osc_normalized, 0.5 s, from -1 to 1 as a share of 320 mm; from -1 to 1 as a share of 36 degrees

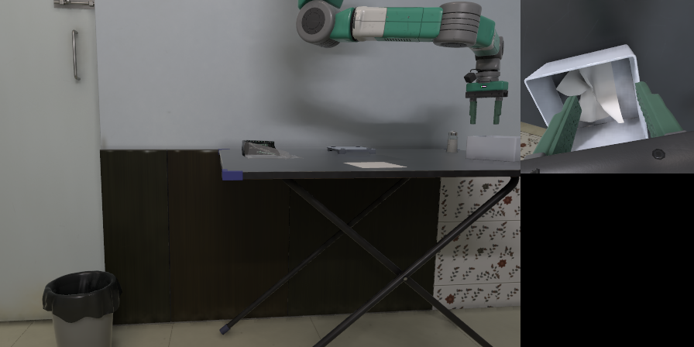R 547 -80 874, 1 0 -100, -38 93 -1, 59. Base. Camera -554 -1120 874, 31 94 -13, 95 -31 1

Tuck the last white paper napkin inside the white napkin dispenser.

[-0.334, 0.064, -0.030, -0.008, -0.003, -0.102, -0.08, 0.000, 0.000, 0.000]
